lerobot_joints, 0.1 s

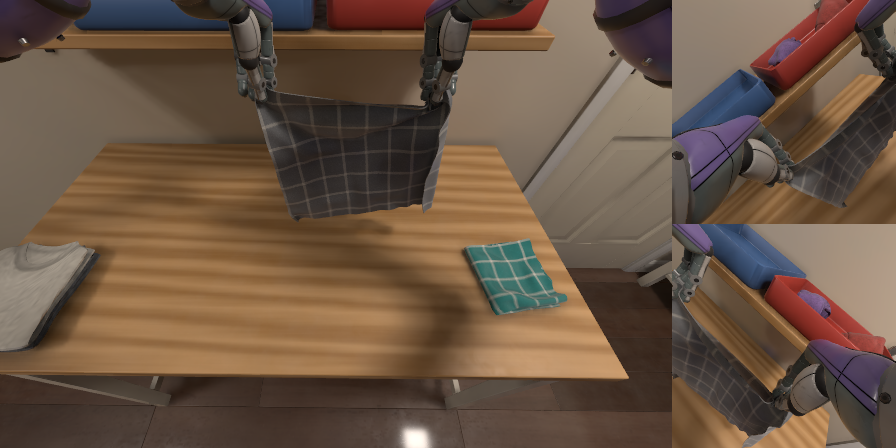R joints 108 43 -56 110 65 -95 46, 530 -130 1138, 0 0 -100, 98 21 0, 0, tips 12 39 125, 22 49 125, 4 52 127, -12 47 122. L joints 119 42 -70 109 70 -88 52, 531 101 1137, 0 0 -100, -98 22 0, 0, tips 15 -44 125, 23 -54 127, 3 -46 125, -13 -47 122. Torso joints 440. Base. Head 0 52. Camera 158 0 1317, 62 0 -78, 0 -100 0
{"right_j1.pos": 107.9, "right_j2.pos": 42.6, "right_j3.pos": -56.1, "right_j4.pos": 110.2, "right_j5.pos": 65.5, "right_j6.pos": -95.3, "right_j7.pos": 46.2, "right_grip.pos": 0, "right_thumb_x.pos": 12.3, "right_thumb_y.pos": 39.4, "right_thumb_z.pos": 124.7, "right_index_x.pos": 22.4, "right_index_y.pos": 48.5, "right_index_z.pos": 125.1, "right_middle_x.pos": 4.4, "right_middle_y.pos": 51.6, "right_middle_z.pos": 126.8, "right_ring_x.pos": -12.4, "right_ring_y.pos": 47.3, "right_ring_z.pos": 121.8, "left_j1.pos": 118.6, "left_j2.pos": 42.0, "left_j3.pos": -70.5, "left_j4.pos": 109.3, "left_j5.pos": 70.0, "left_j6.pos": -87.8, "left_j7.pos": 52.3, "left_grip.pos": 0, "left_thumb_x.pos": 15.0, "left_thumb_y.pos": -44.0, "left_thumb_z.pos": 124.9, "left_index_x.pos": 23.2, "left_index_y.pos": -54.1, "left_index_z.pos": 126.7, "left_middle_x.pos": 2.6, "left_middle_y.pos": -45.9, "left_middle_z.pos": 124.6, "left_ring_x.pos": -12.6, "left_ring_y.pos": -46.9, "left_ring_z.pos": 121.7, "t1.pos": 440.1, "forward.pos": 0.0, "left.pos": 0.0, "turn_left.pos": 0.0, "pan.pos": 0.1, "tilt.pos": 51.5}

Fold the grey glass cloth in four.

{"right_j1.pos": 107.9, "right_j2.pos": 42.6, "right_j3.pos": -56.1, "right_j4.pos": 110.2, "right_j5.pos": 65.5, "right_j6.pos": -95.4, "right_j7.pos": 46.1, "right_grip.pos": 12, "right_thumb_x.pos": 15.3, "right_thumb_y.pos": 29.4, "right_thumb_z.pos": 124.7, "right_index_x.pos": 21.4, "right_index_y.pos": 65.5, "right_index_z.pos": 126.1, "right_middle_x.pos": 3.4, "right_middle_y.pos": 67.6, "right_middle_z.pos": 125.8, "right_ring_x.pos": -13.4, "right_ring_y.pos": 65.3, "right_ring_z.pos": 122.8, "left_j1.pos": 118.7, "left_j2.pos": 42.0, "left_j3.pos": -70.5, "left_j4.pos": 109.3, "left_j5.pos": 70.0, "left_j6.pos": -87.8, "left_j7.pos": 52.3, "left_grip.pos": 0, "left_thumb_x.pos": 18.3, "left_thumb_y.pos": -73.4, "left_thumb_z.pos": 110.7, "left_index_x.pos": 19.2, "left_index_y.pos": -33.4, "left_index_z.pos": 117.8, "left_middle_x.pos": 4.4, "left_middle_y.pos": -38.7, "left_middle_z.pos": 120.6, "left_ring_x.pos": -12.6, "left_ring_y.pos": -47.6, "left_ring_z.pos": 121.7, "t1.pos": 440.1, "forward.pos": 0.0, "left.pos": 0.1, "turn_left.pos": 0.0, "pan.pos": 0.0, "tilt.pos": 51.5}
